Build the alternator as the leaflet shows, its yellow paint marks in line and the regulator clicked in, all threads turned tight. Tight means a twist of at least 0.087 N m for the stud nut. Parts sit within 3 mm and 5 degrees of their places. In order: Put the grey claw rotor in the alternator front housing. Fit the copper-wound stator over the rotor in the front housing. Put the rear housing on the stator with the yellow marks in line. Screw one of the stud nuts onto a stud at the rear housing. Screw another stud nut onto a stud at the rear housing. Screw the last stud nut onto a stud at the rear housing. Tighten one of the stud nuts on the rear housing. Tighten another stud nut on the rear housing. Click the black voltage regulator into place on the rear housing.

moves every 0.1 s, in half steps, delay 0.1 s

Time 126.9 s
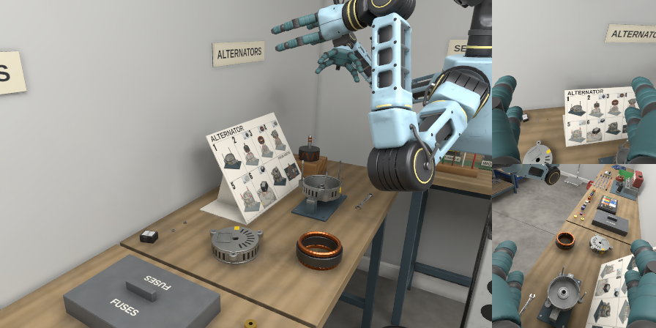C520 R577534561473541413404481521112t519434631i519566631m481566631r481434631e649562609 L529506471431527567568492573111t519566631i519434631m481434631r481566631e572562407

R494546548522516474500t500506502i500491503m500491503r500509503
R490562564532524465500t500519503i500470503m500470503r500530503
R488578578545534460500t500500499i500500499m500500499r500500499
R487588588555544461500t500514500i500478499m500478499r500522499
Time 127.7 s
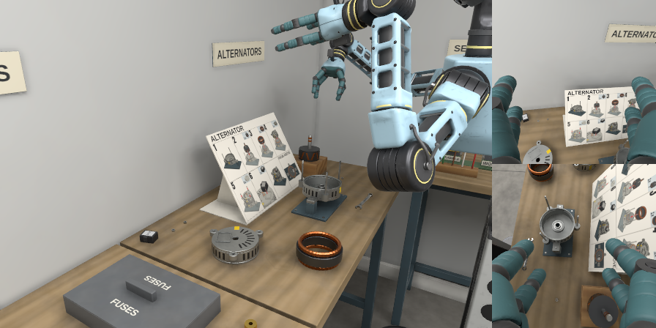C520 R571560585468585458417496555090t519444632i519550634m481550634r481450634e655553614 L529506471431527567568492573111t519566631i519434631m481434631r481566631e572562407

R484604588560562490500i500507498m500507498r500493498
R482606587541558488500
R484604586519552482500
R484598580502546477500
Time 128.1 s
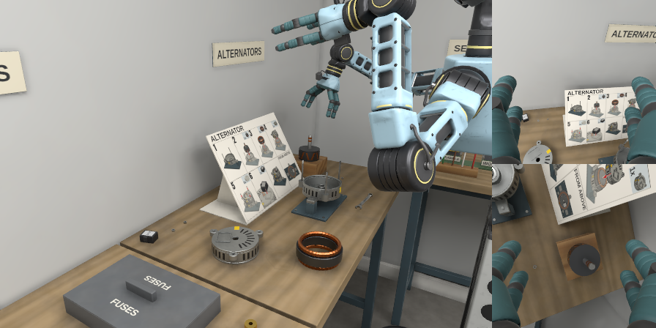C520 R569576600467594496437480575106t519439631i519561631m481561631r481439631e656554615 L529506471431527567568492573111t519566631i519434631m481434631r481566631e572562407

R487586570489538476500
R490572558482532475500
R492556541482524481500
R494538530487516485500
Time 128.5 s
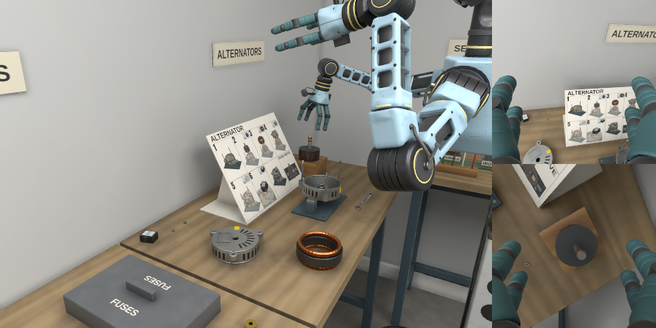C520 R566592614482598499457493590106t519439631i519561631m481561631r481439631e650556611 L529506471431528567568492573111t519566631i519434631m481434631r481566631e572562407

R496522516491508492500
hold
hold
hold
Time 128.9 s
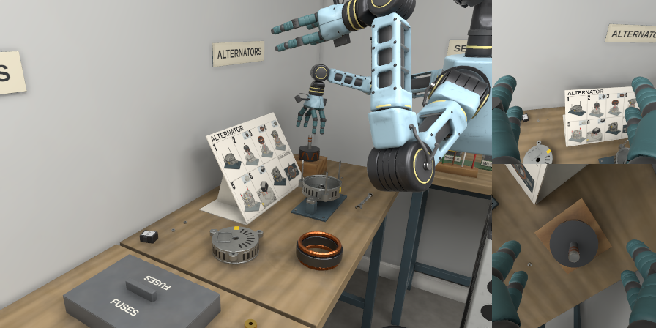C520 R565596616487599494461500592106t519439631i519561631m481561631r481439631e647556610 L529506471431527567568492573111t519566631i519434631m481434631r481566631e572562407

hold
hold
hold
R506498500
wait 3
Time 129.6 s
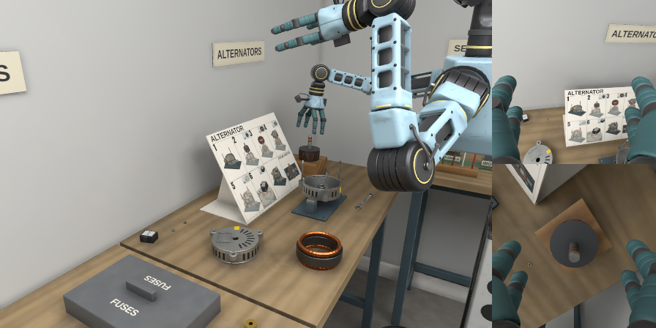C520 R566596616487599494461500592106t519439631i519561631m481561631r481439631e648556610 L529506471431527567568492573111t519566631i519434631m481434631r481566631e572562407

hold
R504518501
R507538504t500505500i500496500m500496500r500504500
R509568505t500509502i500485503m500485503r500515503
R509588505t500503500i500497500m500497500r500503500e510528495
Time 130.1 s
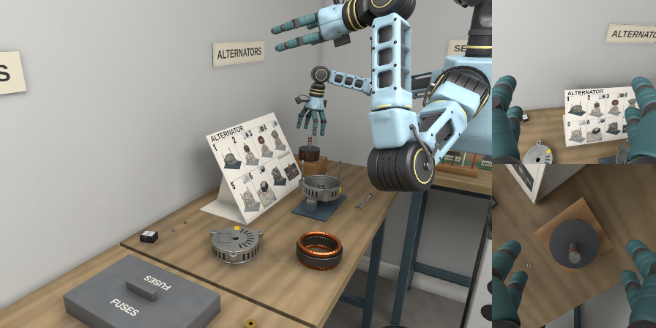C520 R566599616487599494461500592104t519440631i519560631m481560631r481440631e648558610 L529506471431527567568492573111t519566631i519434631m481434631r481566631e572562407

R507596501t500512502i500480502m500480502r500520502e507530493
R506592500t500498499i500503499m500503499r500497499e504528490
R503574500i500505499m500505499r500495499
R503554500i500510498m500510498r500490498
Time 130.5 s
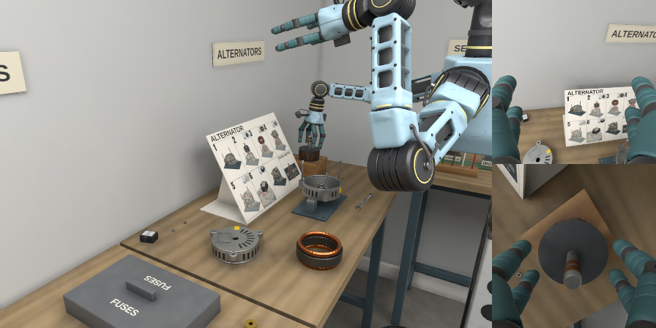C520 R567616617487599494461500592085t519447632i519549633m481549633r481451633e649563608 L529506471431527567568492573111t519566631i519434631m481434631r481566631e572562407

R503532500
hold
hold
hold
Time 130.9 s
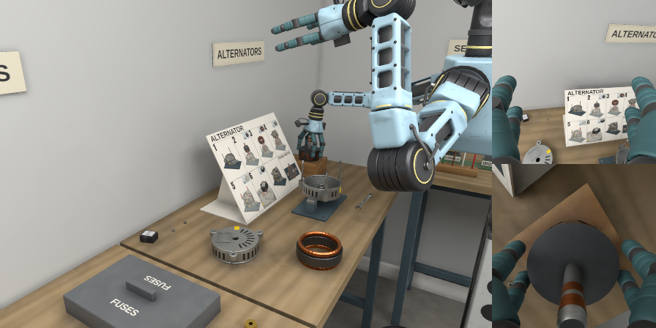C520 R566622617487599494461500592097t519443631i519556631m481556631r481444631e649565607 L529506471431527567568492573111t519566631i519434631m481434631r481566631e572562407

hold
Rt500511500i500489500m500489500r500511500
hold
Rt500511500i500489500m500489500r500511500
Rt500511500i500489500m500489500r500511500
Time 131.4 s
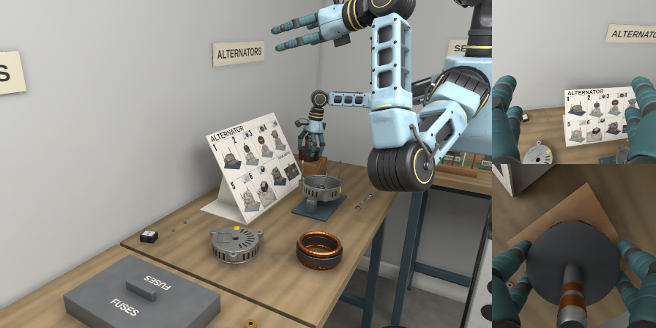C520 R566622617487599494461500592078t519453631i519547631m481547631r481453631e649565607 L529506471431527567568492573111t519566631i519434631m481434631r481566631e572562407

Rt500506500i500490500m500490500r500510500
Rt500521498i500467496m500467496r500533496
Rt500535493i500447484m500448484r500552484
Rt500539491i500443480m500444480r500557480
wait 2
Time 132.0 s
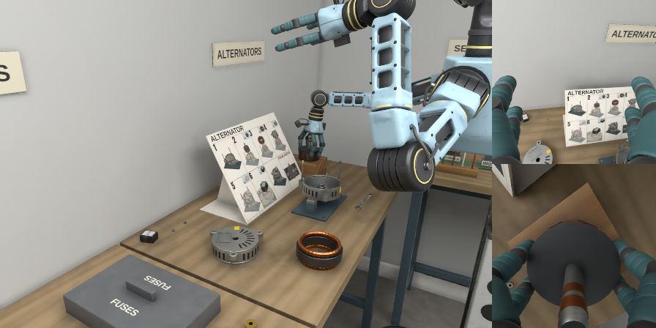C520 R566622617487599495461500592072t520456631i519544631m481544631r481456631e649565607 L529506471431527567568492573111t519566631i519434631m481434631r481566631e572562407

hold
hold
R506494503
R506486503
R504468504
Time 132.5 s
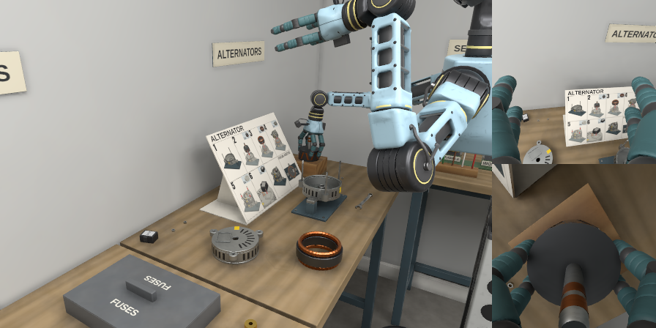C520 R566622617487599495461500592072t520456631i519544631m481544631r481456631e650565607 L529506471431528567568492573111t519566631i519434631m481434631r481566631e572562407

R504442501
R503416500
R504398496
R504386496
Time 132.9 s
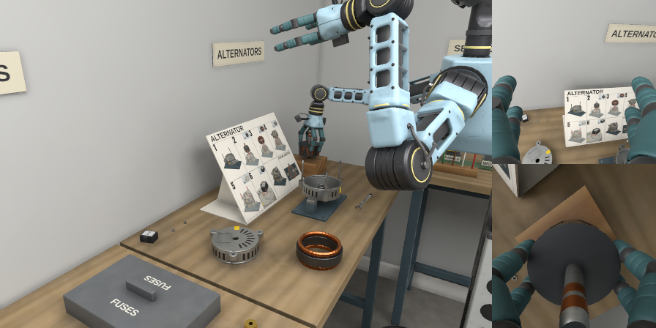C520 R567612618487599494461500592072t520456631i519544631m481544631r481456631e650562609 L529506472431528567568493573111t519566631i519434631m481434631r481566631e572562407

R504400496
R503424497
hold
hold
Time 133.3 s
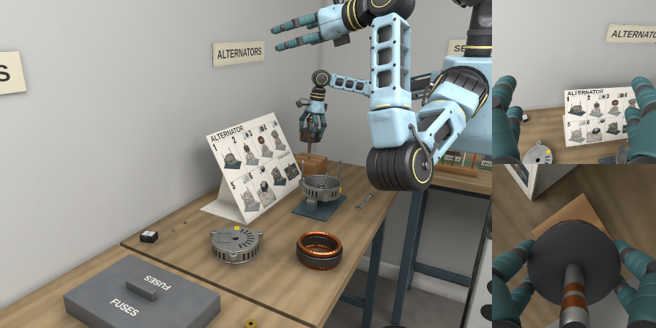C520 R567601617487599494461500592072t520456631i519544631m481544631r481456631e649558610 L529506472431528567568493573111t519566631i519434631m481434631r481566631e572562407

hold
hold
hold
R503482479
R504478457
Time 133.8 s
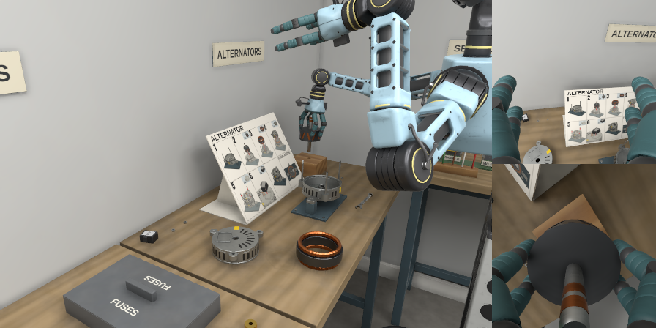C520 R567600617487599494461500592072t520456631i519544631m481544631r481456631e649558610 L529506472431528567568493573111t519566631i519434631m481434631r481566631e572562407

R502470423500498500500
R503466397500496500500e488502492
R502464374500496500500e481504488
R503464361500496500500e472504483
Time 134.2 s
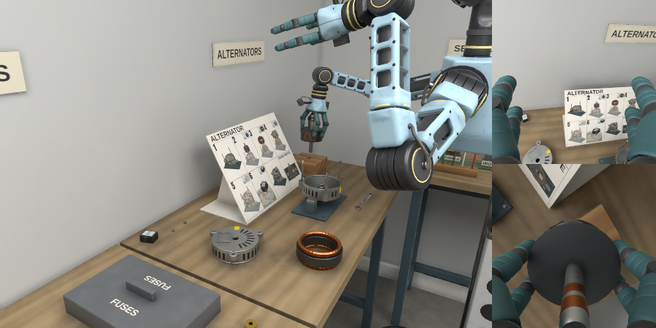C520 R566597602487599495460500592072t520456631i519544631m481544631r481456631e648559609 L529506472431528567568493573111t519566631i519434631m481434631r481566631e572562407

R501466357500494500500e464506475
R501468354500494500500e458506469
R501472354500494500500e450506462
R502476356e447504457
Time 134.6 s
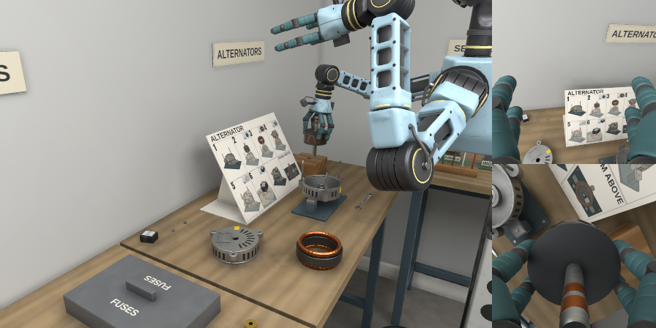C520 R566594577488599495457499590072t520456631i519544631m481544631r481456631e642561605 L529506472431528567568492573111t519566631i519434631m481434631r481566631e572562407

R502478356499494499500e444502451
R502482356e443492450
R502486358500494500500e443484450
R501492365e447488446
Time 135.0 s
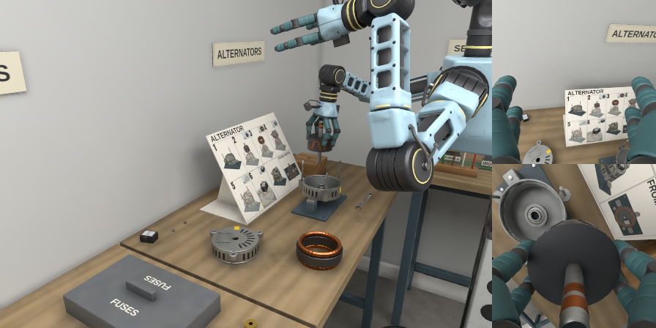C520 R565592553488599495455499589072t520456631i519544631m481544631r481456631e632561596 L529506471431528567568492573111t519566631i519434631m481434631r481566631e572562407

R504512389499496501500e460498452
R505528421497496500500e476510461
R505538456e491514478
R505534483e500516489
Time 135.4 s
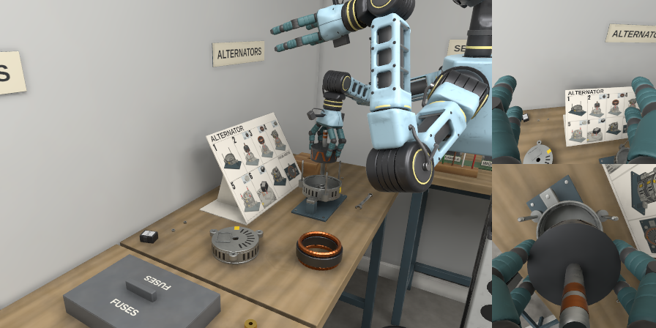C520 R565597537489599495453500588072t520456631i519544631m481544631r481456631e627562589 L529506471431527567568492573111t519566631i519434631m481434631r481566631e572562407

R504518498e503510497
Re501504499
R504492501
hold
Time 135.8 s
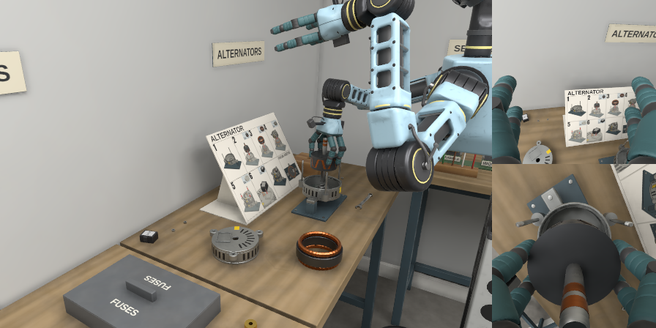C520 R565601537489599494453500588072t520456631i519544631m481544631r481456631e628563589 L529506471431528567568492573111t519566631i519434631m481434631r481566631e572562407

hold
hold
R504490501
R504494501
R504500501
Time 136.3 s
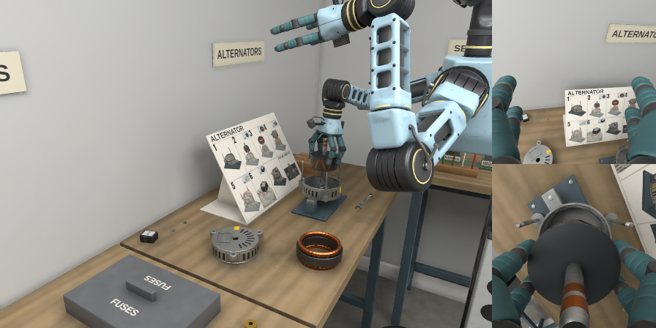C520 R565602536489599494453500588072t520456631i519544631m481544631r481456631e628564589 L529506471431528567568492573111t519566631i519434631m481434631r481566631e572562407

R504502501
R503502500
R503502500
R504502498
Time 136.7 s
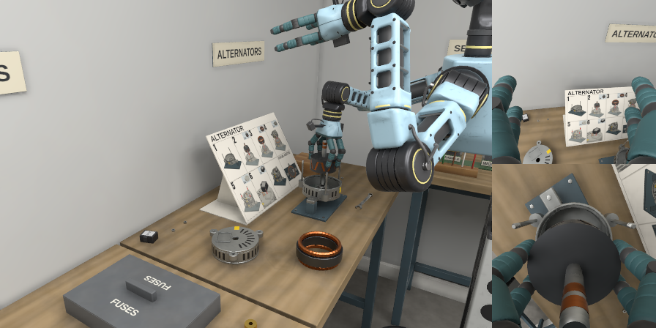C520 R564604536489599494453500588072t520456631i519544631m481544631r481456631e628565588 L529506471431528567568492573111t519566631i519434631m481434631r481566631e572562407

R506502500
R506502500
R504502501
R504502501
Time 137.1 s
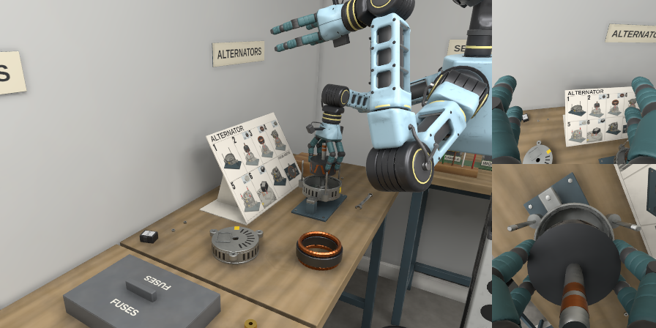C520 R564606536489599494453500588072t520456631i519544631m481544631r481456631e629565588 L529506471431528567568492573111t519566631i519434631m481434631r481566631e572562407

R504502501
R506502500
R506502500
R506502500
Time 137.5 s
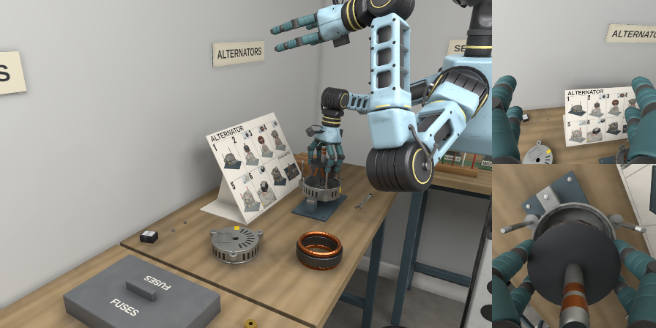C520 R564609536489599494453500588072t520456631i519544631m481544631r481456631e629567588 L529506471431528567568492573111t519566631i519434631m481434631r481566631e572562407

R504502501
R504502501
R504502501
R504502498
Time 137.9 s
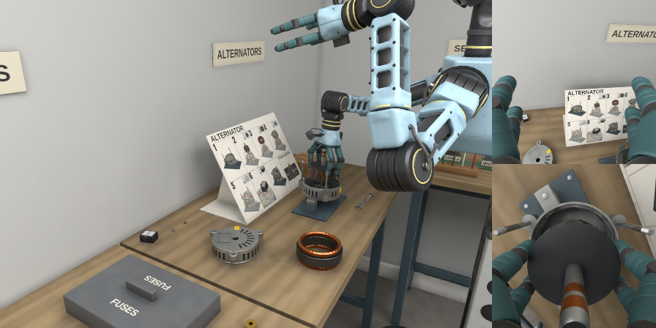C520 R564611537489599494453500588072t520456631i519544631m481544631r481456631e629567588 L529506471431528567568492573111t519566631i519434631m481434631r481566631e572562407

R504502498
R504502498e499498499
R506502500e499498501
R504502501
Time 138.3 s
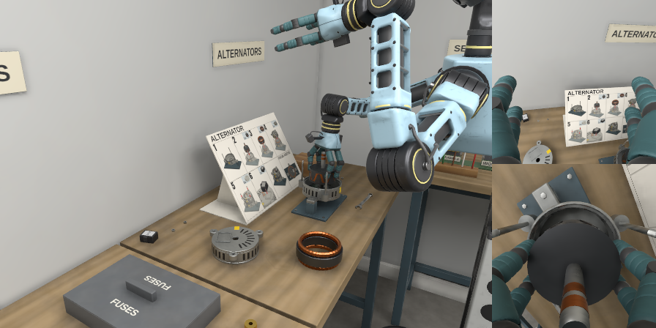C520 R564614536489599494453500588072t520456631i519544631m481544631r481456631e630568588 L529506471431528567568492573111t519566631i519434631m481434631r481566631e572562407

R504502501
R504502501
R506502500
R506502500
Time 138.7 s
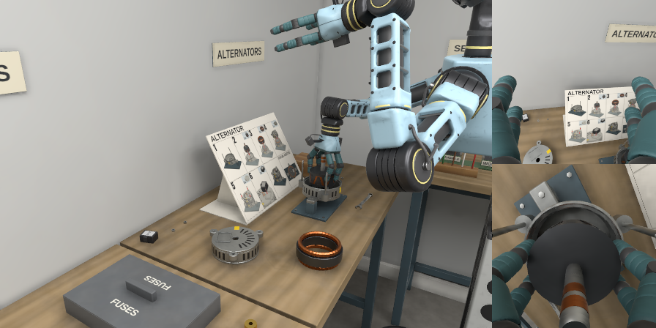C520 R564616536489599494453500588072t520456631i519544631m481544631r481456631e630569588 L529506471431528567568492573111t519566631i519434631m481434631r481566631e572562407

R506500500
R504498501
R503498500
R503496500
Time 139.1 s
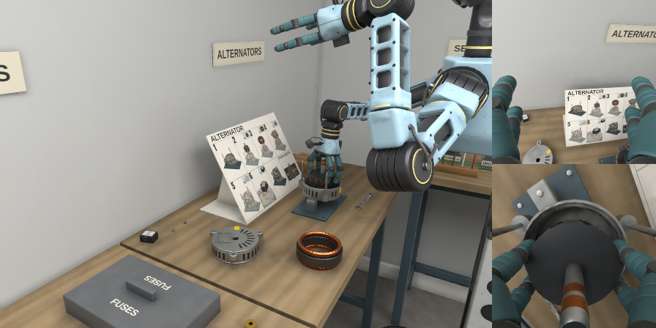C520 R564618536489599494453500588072t520456631i519544631m481544631r481456631e631570588 L529506471431528567568492573111t519566631i519434631m481434631r481566631e572562407

R504496498
R503500500
R503502500
R504504501
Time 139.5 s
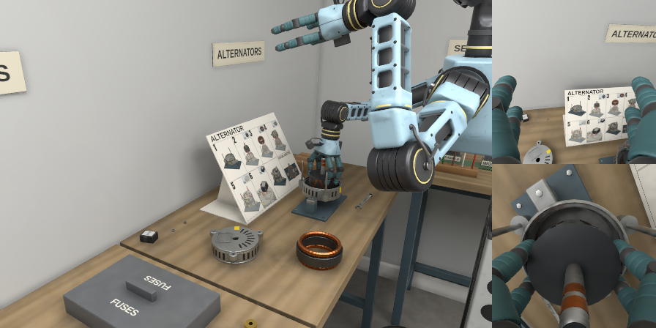C520 R564619536488599494453500588072t520456631i519544631m481544631r481456631e631570587 L529506471431527567568492573111t519566631i519434631m481434631r481566631e572562407

R503490500
R503488500500500500500
hold
hold
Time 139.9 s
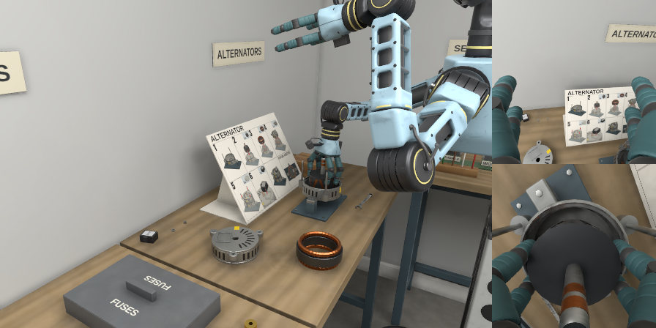C520 R564619536489599494453500588072t520456631i519544631m481544631r481456631e630570587 L529506471431528567568492573111t519566631i519434631m481434631r481566631e572562407

hold
hold
Lt500502499i500498499m500498499r500502499
Lt500509496i500491496m500491496r500509496
Lt500519489i500481489m500481489r500519489
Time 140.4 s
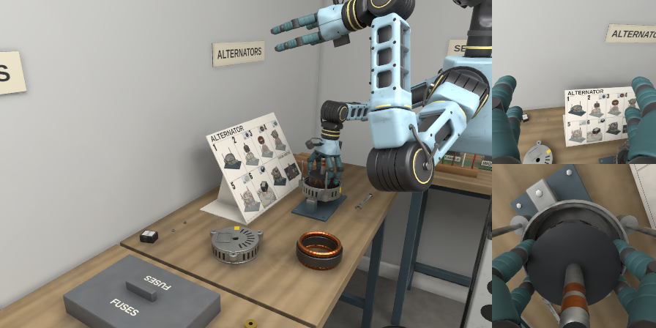C520 R564619536489599494453500588072t520456631i519544631m481544631r481456631e631570587 L529506471431527567568492573111t519567631i519433631m481433631r481567631e572562407

Lt500524484i500476484m500476484r500524484
Lt500519486i500480485m500480485r500520485
hold
R504490501 Li500494495m500494495r500506495
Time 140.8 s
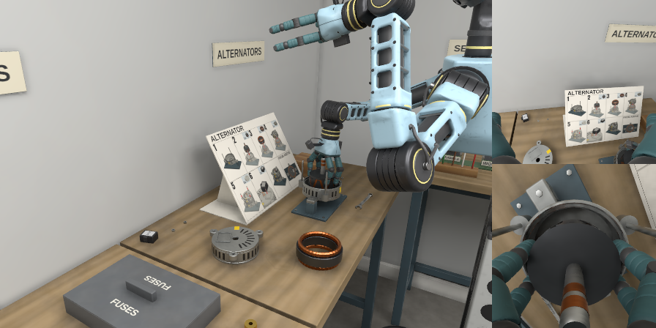C520 R564619536489599494453500588072t520456631i519544631m481544631r481456631e631570587 L529506471431527567568492573111t519592615i519410616m481410616r481590616e572562407

hold
hold
R503500500t499520498i500469495m500469495r500531495
Rt500501500i500501500m500501500r500500499
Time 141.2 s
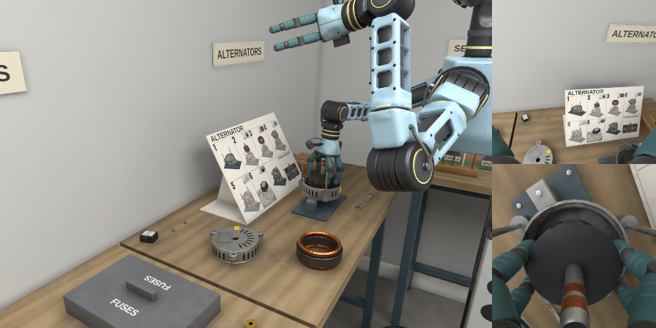C520 R564619536489599494453500588072t520456631i519544631m481544631r481456631e631570587 L529506471431527567568492573111t519594613i519407614m481407614r481593614e572562407

Rt500498500i500502500m500502500r500498500
Rt500496500i500504500m500504500r500496500
Rt500493500i500506500m500506500r500494500
Rt499493500i500506500m500506500r500493500
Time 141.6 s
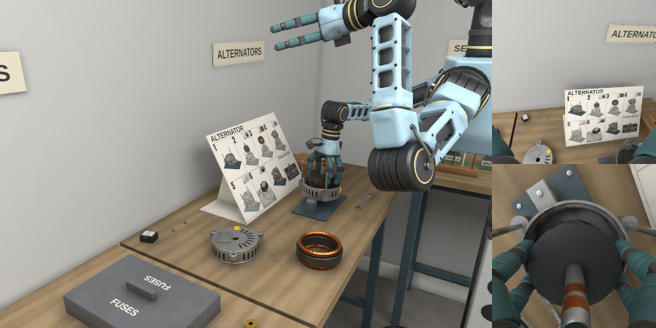C520 R564619536488599494453500588079t520453631i519548631m481548631r481453631e631570587 L529506471431527567568492573111t519594613i519407614m481407614r481593614e572562407

Rt499496500i500503500m500503500r500496500
Rt499499500
R504490501t500501500i500499500 L504508501494502500500t500487509i500513509m500513509r500487509
R504476501t500501500 L503526503487504499500
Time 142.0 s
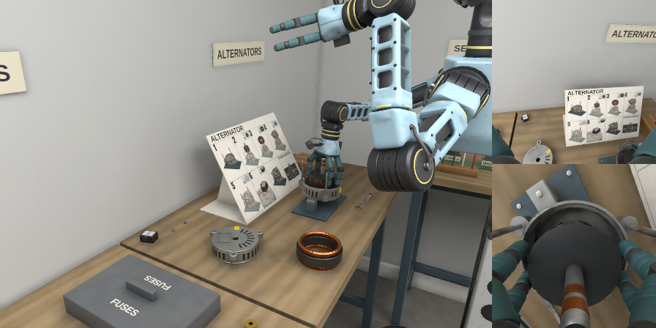C520 R564619536488599494453500588088t519448631i519552631m481552631r481448631e631570587 L529506471431527567568492573111t519594613i519407614m481407614r481593614e572562407

R503454500 L501554501474506495500t500487508i500513508m500513508r500487508
R503430500 L501584501461510492500t500499500i500503502m500503502r500497502
R503406506500502503500 L503610500450516489500t500488506i500520509m500520509r500480509
R506384514502504510500 L506630500443522488500t500496502i500506503m500506503r500494503
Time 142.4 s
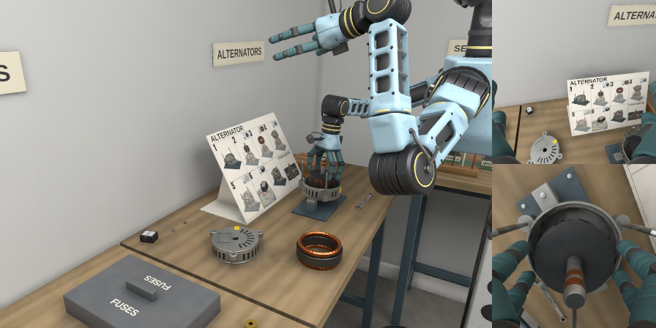C520 R564612536488599494453500588087t519448631i519552631m481552631r481448631e630568588 L529514471434537565570500571111t519580622i519419622m481419622r481581622e573564407

R506384541503514527500 L508640497441526487500t500498501i500501500m500501500r500499500
R512400576505526551500e556478578 L514644494443528485500i500494497m500494497r500506497e544526481
R515422608503536571500 L519646491445528483500t500502499e553520472
R520436627502540581500 L525644488448530482500e561512463
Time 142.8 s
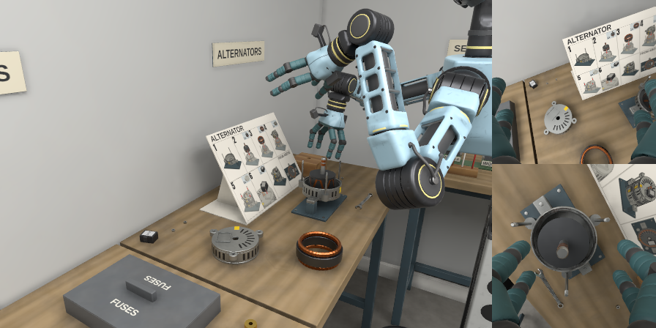C520 R564592544469595498462490592087t519448631i519552631m481552631r481448631e637563599 L530542470448564556581518555111t519577624i519424625m481424625r481576625e581572405

R520442632499540575500 L528644485451530482500e557514471
R517446632497540562500 L528644482454532482500e555506469
R513448634495540547500 L527646479458532481500e551496468
R510452637494540530500 L529646478461534480500e548492471
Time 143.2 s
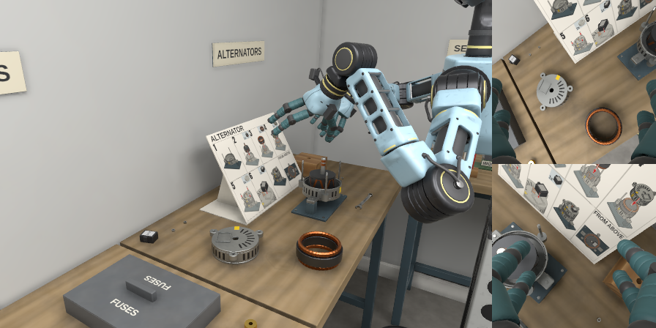C520 R566582567434574509492481598087t519448631i519552631m481552631r481448631e658563612 L534567468465583543592522533111t519577624i519423624m481423624r481577624e591574400

R509454638492540517500 L530644476464534480500
R509454638492540509500 L534642474465534479500
R510458640492542506500 L538638473468532479500
R510458640495542506500 L538632473472530480500
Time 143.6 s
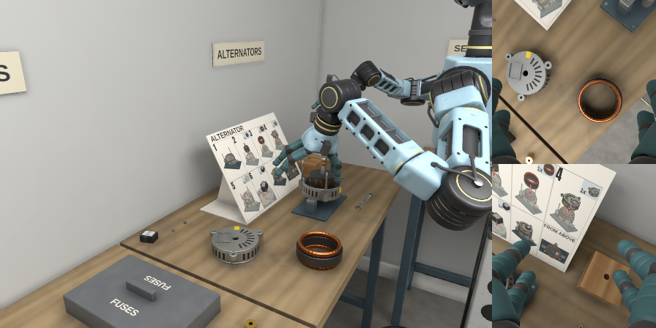C520 R567574591430568521516486598087t519448631i519552631m481552631r481448631e669560616 L540593463483594530598515510111t519577624i519423624m481423624r481577624e598573397

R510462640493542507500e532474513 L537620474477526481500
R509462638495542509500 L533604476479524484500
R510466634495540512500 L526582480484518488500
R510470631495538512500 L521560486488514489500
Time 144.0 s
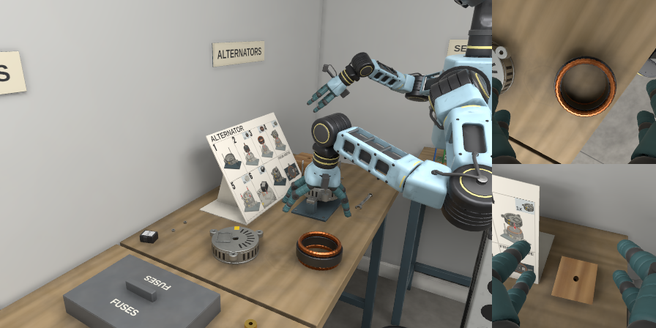C520 R569567615434566535540492591087t519448631i519552631m481552631r481448631e674556618 L546613459497598518600504493111t519577624i519423624m481423624r481577624e600571395

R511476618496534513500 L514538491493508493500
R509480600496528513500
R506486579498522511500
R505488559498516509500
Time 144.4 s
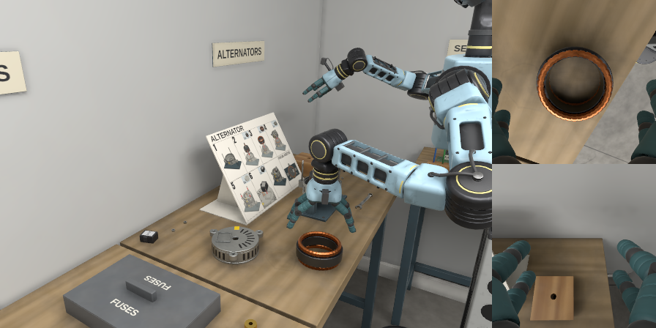C520 R570564633437564544556497583087t519448631i519552631m481552631r481448631e676555619 L548620457502599514599500488111t519577624i519423624m481423624r481577624e600571395

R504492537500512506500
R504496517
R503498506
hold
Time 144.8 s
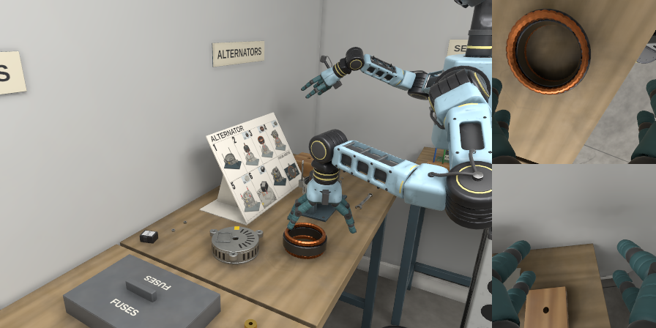C520 R570562641438562549562500578087t519448631i519552631m481552631r481448631e676555619 L548620457502599514599500488111t519577624i519423624m481423624r481577624e600571395

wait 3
L503498500
hold
hold
L495498512500492500500
L484496526500482500500
L469498548500468500500e444502522
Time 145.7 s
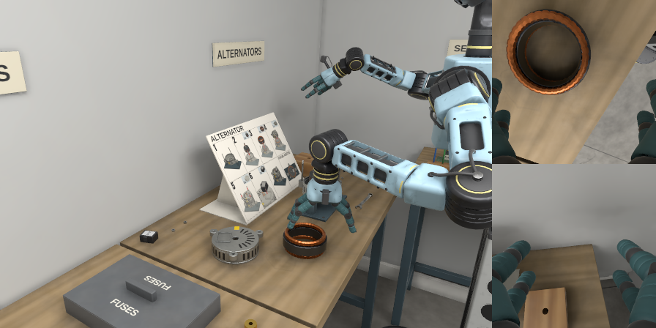C520 R570562641438561549562500578087t519448631i519552631m481552631r481448631e676555619 L547620458501599514599500490111t519577624i519423624m481423624r481577624e598570395

L460504561501460501500t500497502i500503502m500503502r500497502e435506532
L465530552501466501500t500493504i500514506m500514506r500486506
L477556536501476501500t500498502i500503502m500503502r500497502
L491572516t500490504i500517506m500517506r500483506
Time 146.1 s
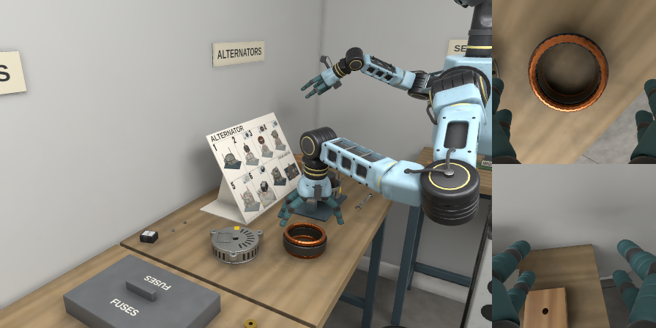C520 R570562641438561549562500578087t519448631i519552631m481552631r481448631e676555619 L541622467499599513600500510111t519573627i519429628m481429628r481571628e589572400

L500570506t500501499i500496498m500496498r500504498
L503558500
L503542500t500505498
L501524501i500495498m500495498r500505498
